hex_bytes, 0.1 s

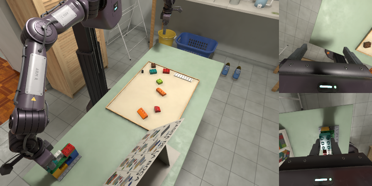R -345 680 244, 0 100 0, -85 0 53, 31. L 203 617 1227, 0 100 0, -22 0 -97, 110. Base. Camera 795, 1 74 68, 100 -1 0

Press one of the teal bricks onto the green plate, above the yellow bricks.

7F1805832800800800D00800800800800800800000800800800
